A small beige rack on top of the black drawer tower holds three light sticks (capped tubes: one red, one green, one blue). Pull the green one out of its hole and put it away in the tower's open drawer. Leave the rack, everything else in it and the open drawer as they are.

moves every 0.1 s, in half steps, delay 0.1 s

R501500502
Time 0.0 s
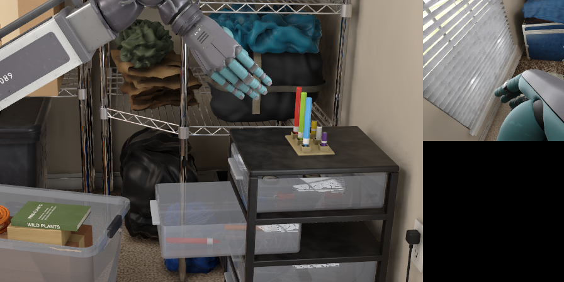C519 R522575564569559542531528409093t515490622i521603619m504605623r487605619l472601598e455553568

Rm500499500
Ri498500500m500485501r500493502l500498501
Ri496500500m500461494r500464501l501481507
Ri495500500m501443477r501442485l504457503
Rm502449466r503439464l509440482
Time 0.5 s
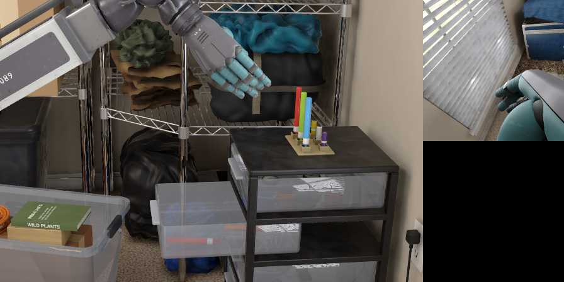C519 R522575564569559542531528409080t515490622i518603619m504566617r487570620l473581605e455553568

Rm502471471r504462462l509452467
Rm501489484r503484472
Rm501497493r501497490l502495487
Rr500499494l502498494
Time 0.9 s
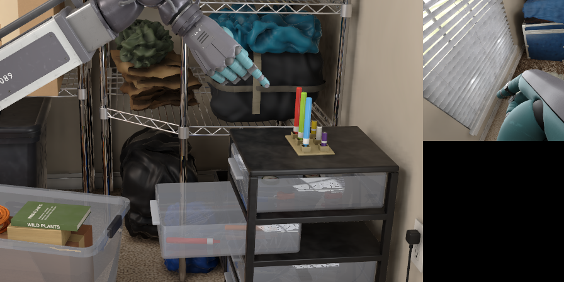C519 R522575564569559542531528409065t515490622i516603619m506537588r491532581l481534574e455553568

R503504512t500504500i499497501
R510508529t500508500i499494502
R515514555497498499500t500510500i500491503
R523520580497496499500t500511500i500490503r500500499
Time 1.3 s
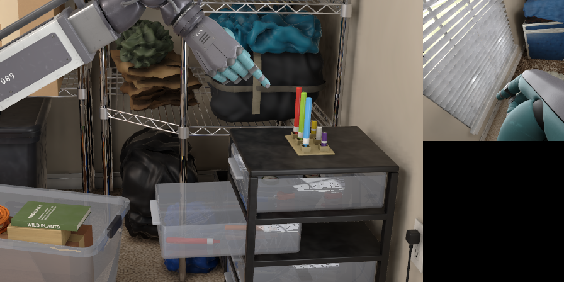C519 R524576569569559542532527409054t515497622i515597620m507536587r491531579l482532571e456555573

R527524596496496500500t500511500i500490502
R530526603495496498500t500511500i500490502
R530526608495494498500t500510500i500489501
R530526608496494497500t500507500i500489501
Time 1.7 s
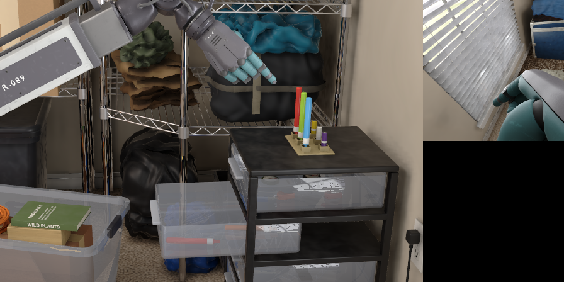C519 R530581590568560542535523409035t515510622i515584623m507536587r491532578l482532571e461559590

R530524608496494497500t500506500i500489500
R530524608495494498500t500504500i500491500
R531524605495494498500t500505500
R531524605495492498500t500506500
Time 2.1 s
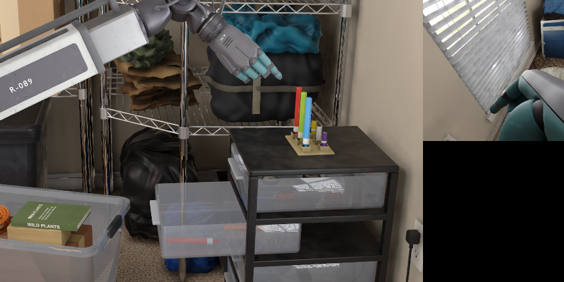C519 R536586612568560542539519410022t515517622i515573623m507536586r491532578l482532571e467563608

R529524606495492498500t500500499i500494499
R529524606495494498500t501513496i502482496m500499497r500499496l501500497
R532526607495494498500t500499500i500501500m499500500r500500499l501500500
R531524605495492498500t500500501i499507501m500500501
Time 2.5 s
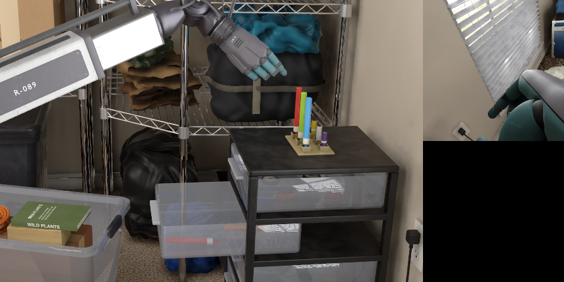C519 R543592635567561542543515411008t516525620i516561621m506536585r491531577l482532569e474567627

R531526605495492498500t500503500i499504501m500500501
R529526606495492498500t502518495i502485496m500499496r500499496l501500498
R529528606492492497500t500500501i500503500m500500501r500499500l500501501
R528526604492492497500t499494502i499508501r500500501
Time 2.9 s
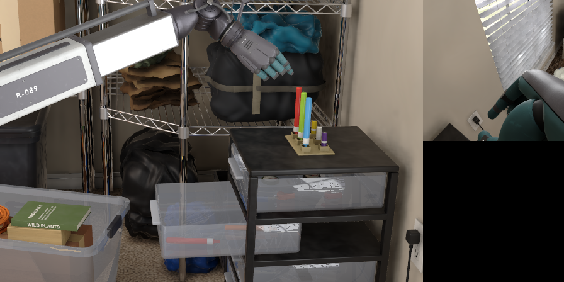C519 R549597657565562543548510413000t516533619i517560621m506536584r491531576l482532569e480572646

R530528603495492498500m500501502
R530530603495492498500
R530534603494492496500t500499500
R529536601494492496500
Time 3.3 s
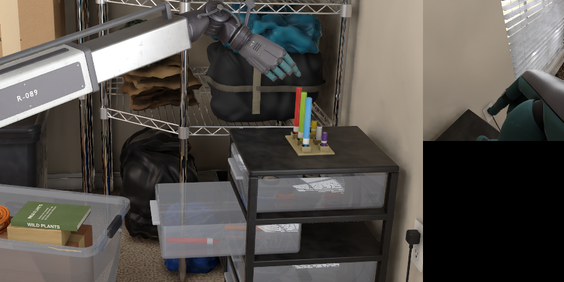C519 R555604679564563543552505415016t515523622i515571623m506537586r491531579l481532571e487578665

R526538590495494498500
R521538576495494498500
R515534555
R509526533497496499500
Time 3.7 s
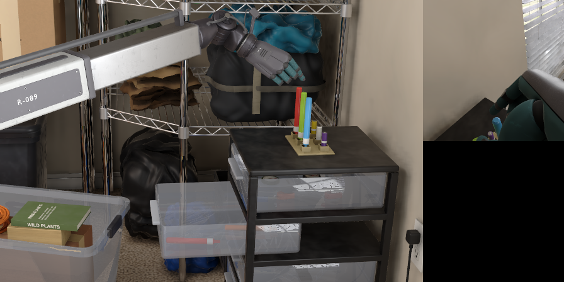C519 R560611695563564543556501417016t515523622i515572623m506537586r491531579l481532571e492585679

R505516515
hold
hold
R500498500
hold
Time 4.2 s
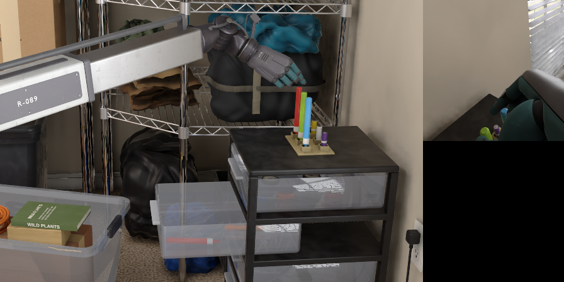C519 R561613697563564543557500418016t515523622i515572623m506537586r491531579l481532571e492587681

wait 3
R510508502
R518520505
R522534505
R520542504t500502500i500498500
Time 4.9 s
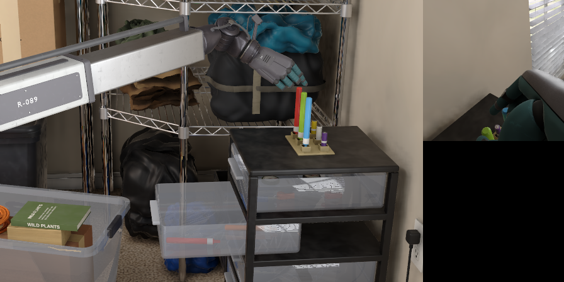C519 R563616698563564543557500418016t515523622i515572623m506537586r491531579l481532571e495590682

R514542502t500503500r500500499
R509536500t501509498i501492499m500499498r500499497l501500499
R504528500t500501500i500499500m500500501r500500499l501500500
R503520501t500506498i500494499m500499499r500500499l501500499
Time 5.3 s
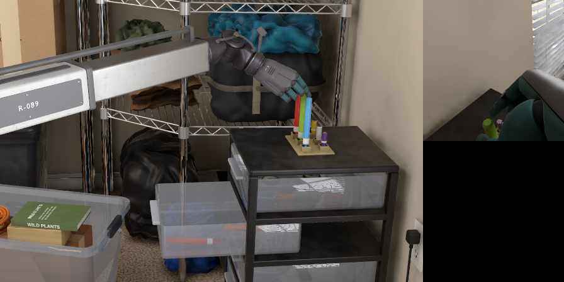C519 R566624698563564543557500418008t516528621i516567623m506536586r491531578l482532570e497597682

R500510500t499498501i499503501m500500501r500500501l500500501
Ri500502500
R500500500t500497501
Rt500502500i500498500
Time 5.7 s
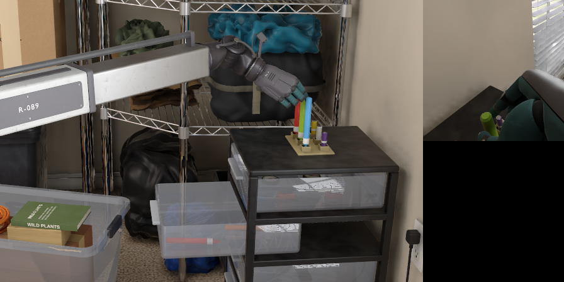C519 R566626698563564543557500418009t515528622i515568623m506536586r491531578l481532570e497598682

Rt500505500r500500499
Ri500497500
Rt500504500i500496499
Rt500504500i501495499
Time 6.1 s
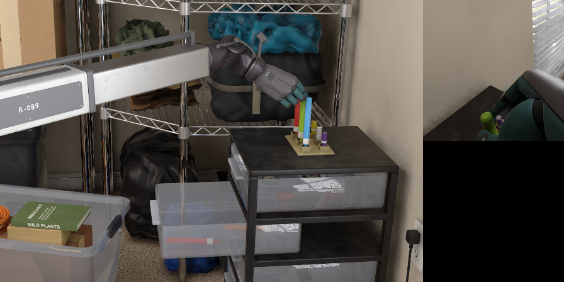C519 R566626698563564543557500418004t515532622i515566623m506536587r491531578l481532570e497598682

Rt500504500i500498500
Rt500504500i500502500
Rt500503498l501500500
Rt501508496i501493498m500499497r500499496l501500497
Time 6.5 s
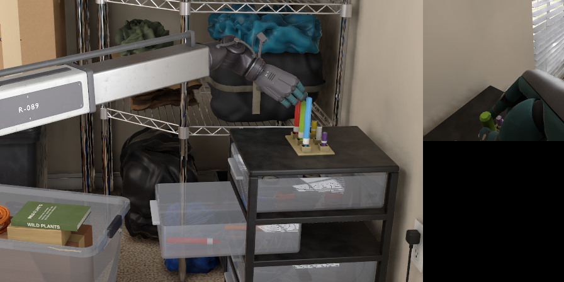C519 R566626698563564543557500418000t515535622i515565623m506536587r491531578l481532570e497598682

Rt502514493i502486496m500498496l502499496
R502496499t502514494i502486496m500498496r500499496
R502490499m500498496r500499496l502500496
R500482500m500498496r500499496l502500496
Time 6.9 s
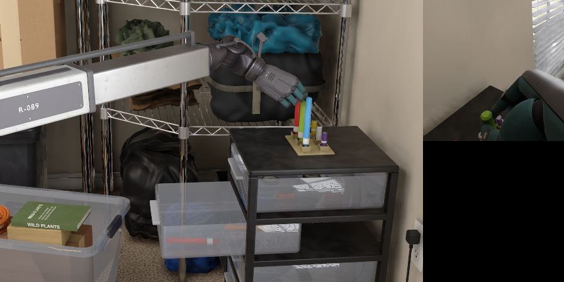C519 R566626698563564543557500418000t515538620i516563622m506534583r492530575l483531566e497598682

R500474500m500499496r500499496l501499496
R500470500m500499496r500499496l501499496
R500470500m500499496r500499496l500499496
R500474500m500499496r500499496
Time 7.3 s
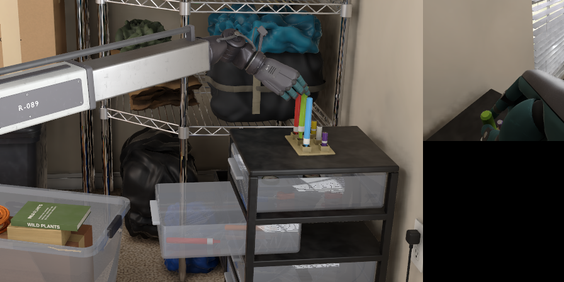C519 R566621698563564543557500418000t515538620i516563622m506533578r492529570l484530561e497593682

R500482500m500499496r500499496l500500498
R500490500m500499496r500500496
hold
Rt502512496m500500497r500500497l501501499
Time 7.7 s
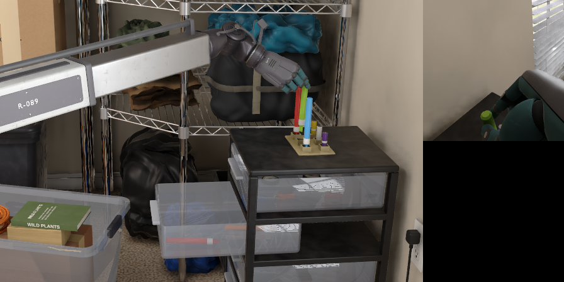C519 R566617698563564543557500418000t515538620i516563622m507532573r492528566l483530558e497590682

hold
hold
hold
hold
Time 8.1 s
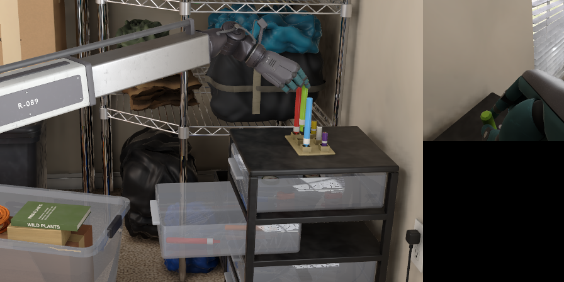C519 R566617698563564543557500418000t515538620i516563622m507532571r492528565l484531556e497590682

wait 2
R485494496
R463488492500498500500
R433484486
R412484483500496500500
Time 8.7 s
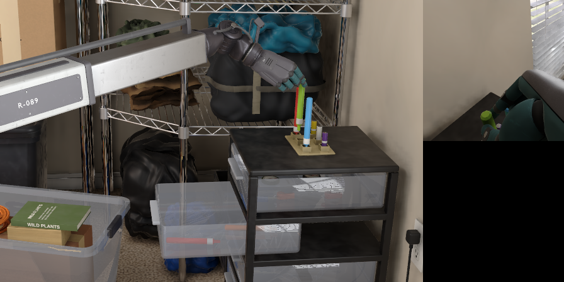C519 R560616697563564544557500418000t515538620i516563622m507532571r492528565l484531556e490589680

R397490481500492500500
R394502478500490500500
R394514478499490503500
R396526482496492506500
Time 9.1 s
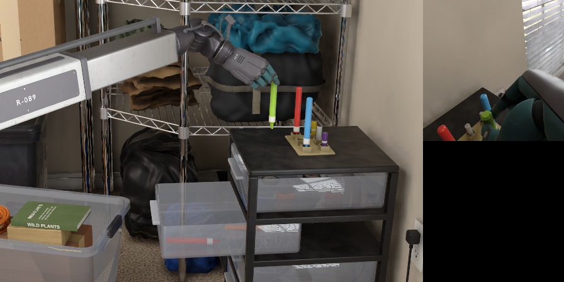C519 R539615693560564547562500421000t515538620i516563622m507532571r492528565l484531556e469589672

R399540489490492512500
R404554495486492516500
R416566501481492520500
R427578505480494523500
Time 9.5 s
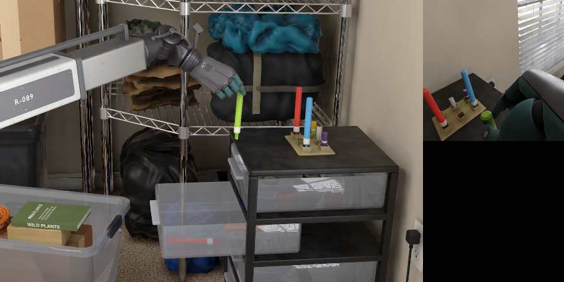C519 R518624691552572545566499425000t515538620i516563622m507532571r492528565l484531556e453594669

R436588506480496523500
R444594507482496522500
R453600507485498519500
R458602505486498516500
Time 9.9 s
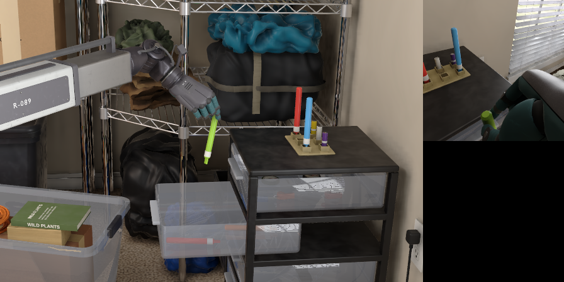C519 R504643692539585537568500427000t515538620i516563622m507532571r492528565l484531556e447606673

R463604502488498512500
R467604501493498508500
R475604499496500506500
R480600496
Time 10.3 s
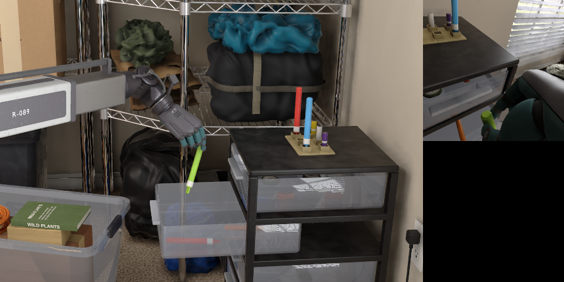C519 R496665692533589531569500428000t515538620i516563622m507532571r492528565l484531556e443622675

R485588496
R490576498
R496566500
R502558504
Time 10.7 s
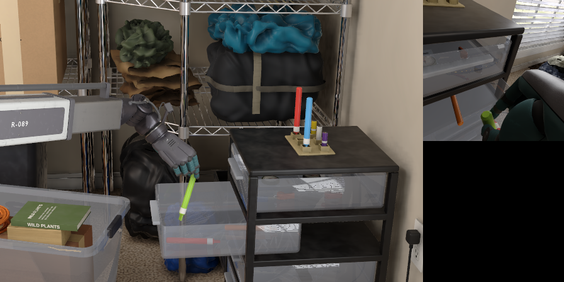C519 R493684692532590530569500428000t515538620i516563622m507532571r492528565l484531556e441636675

R512546512
R524534522
R531528527498500501500
R533526531497500504500
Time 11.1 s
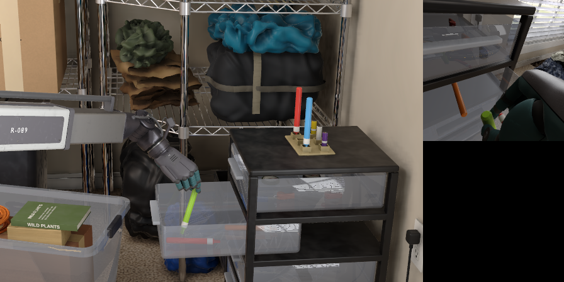C519 R496693695532590530569500427000t515538620i516563622m507532571r492528565l484531556e445644679

R534530534495500504500
R536536534495500504500
R535542532494500505500
R532548529495500507500
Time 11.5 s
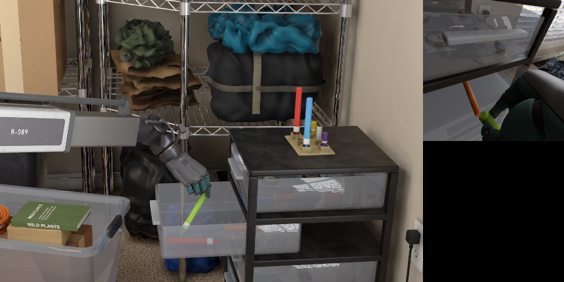C519 R504700702529592527569500427000t515539620i516563622m507532571r492528565l484531556e454649688

R528552526495500507500
R524554522495500504500
R517550516497500504500
R512546510497498504500
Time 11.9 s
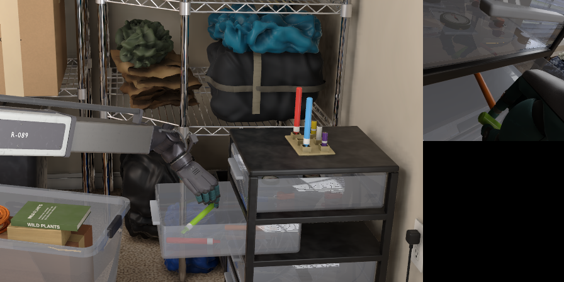C519 R509711707525594523569500427000t515539620i516563622m507532571r492528565l484531556e460658695

R507538505
R504528505
R502514504
hold
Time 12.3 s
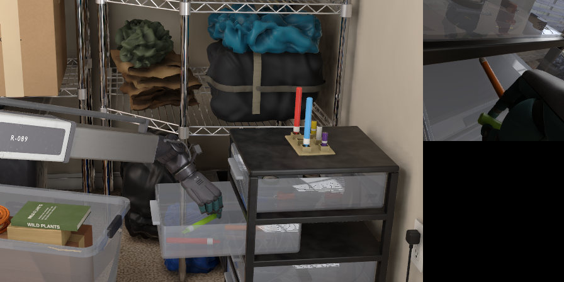C519 R510718708524595522569500428000t516539620i516563622m507532571r492528565l484531556e462664696

hold
hold
R502502499
R502506499
R500510500
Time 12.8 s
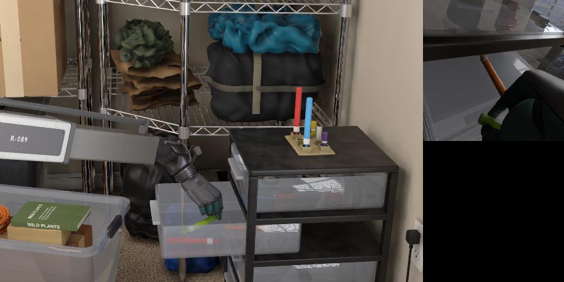C519 R510719708524595523569500428000t516539620i516563622m507532571r492528565l484531556e462664696

R500510500
R500510500
R500510500
R500508500
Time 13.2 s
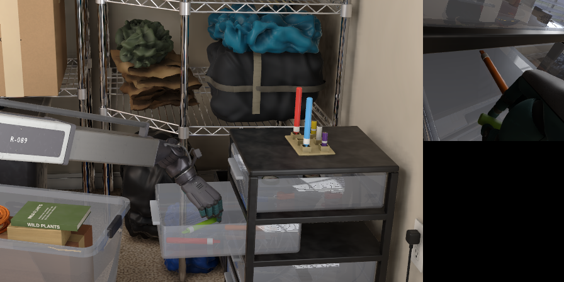C519 R510720708524595523569500428000t516539620i516563622m507532571r492528565l484531556e462666696

R502500499
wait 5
R500500500
R500498500t501508497i502490498m500500499
Rt500503499i500496499r500500499
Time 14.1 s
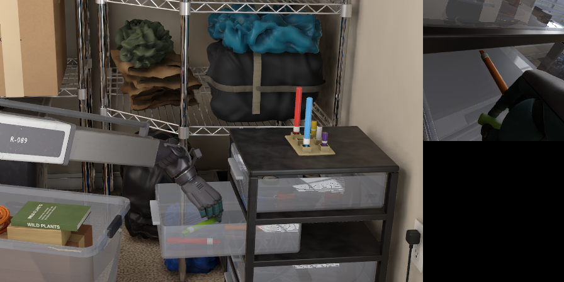C519 R510720708524595523569500428000t516539620i516563622m507532571r492528565l484531556e462665696

Rt500499500i500501500m500500501r500500499
Rm500500501r499500500
Rt500499500i500501500r499500500
Rr500500499
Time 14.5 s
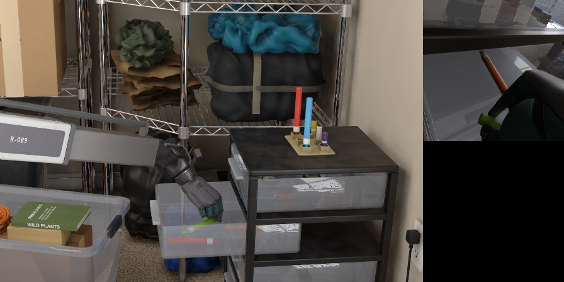C519 R510720708524595523569500428000t516537621i516565622m507532571r492528565l484531556e462665696

R500498500r500500499
R499484498t500497500i500503500
R496464497t500499500i500501500
R492438493t500495500i500505500m500500502r500500502l500500502
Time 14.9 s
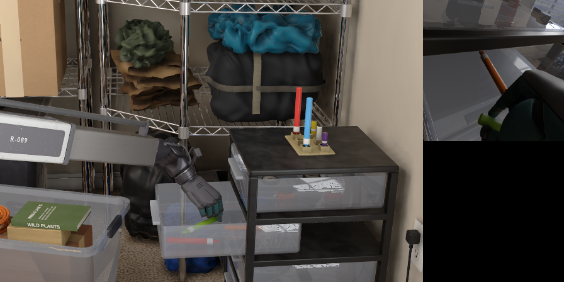C519 R510718708524594523569500428000t515536621i516566622m507532571r492528565l484531556e461662695

R488416488t500493501i500505501m500502506r500501505l500499505
R481398485t500488501i500509501m500501506r500501505l499501507
R479392484t500492501m500503511r500501504l499501510
R479390484t499492500i499507500r499502506
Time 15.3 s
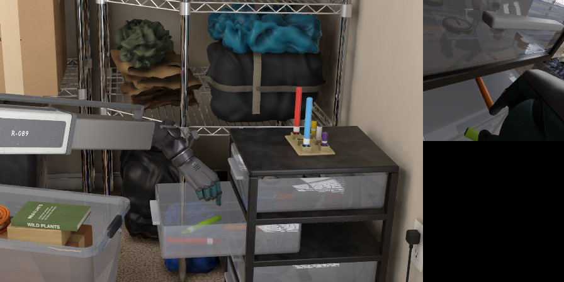C519 R507699705524594523569500428012t515527622i516574623m507533577r492529570l483531562e457644692

R481390483t499491500i499509500m499502507r499502506l500501504
R481392483t500489500i500511499r499501503l500501502
R483398484t500489500i500510499m500501502r500501502l500501502
R488416488
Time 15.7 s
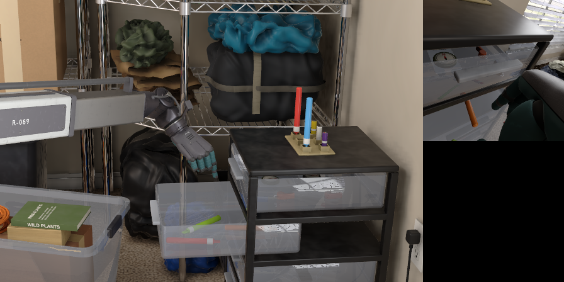C519 R502676702524594523569500428029t515516622i515585623m506535586r491531576l482532568e453625688

R491438491i500502500m500501501r500500501
R496466495i500499500l500500501
Ri500498500l500500501
Ri500497500
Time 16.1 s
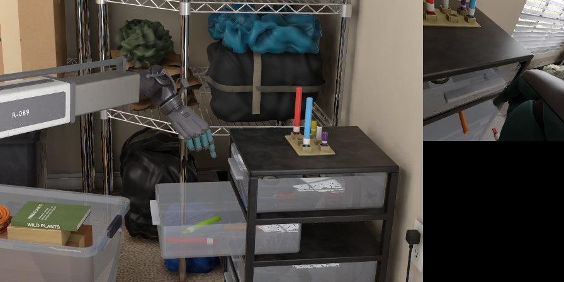C519 R500665700523595523569500428037t515510622i515588622m506536587r491531578l482532569e452617686

Rl501500501
hold
hold
hold
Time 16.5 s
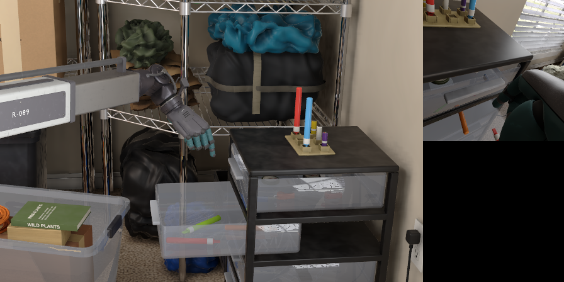C519 R500665700524595523569500428036t515510622i515585622m506536587r491531578l482532570e452617687

R500500500
hold
hold
hold
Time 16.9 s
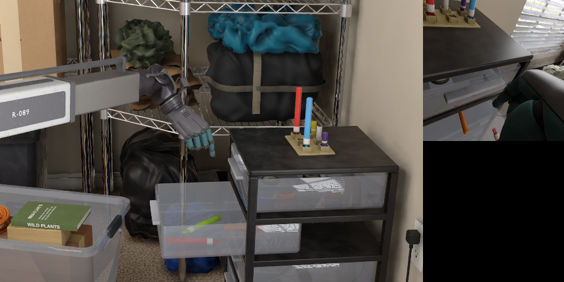C519 R500665700524595523569500428036t515510622i515585622m506536587r491531578l482532570e452617687

done
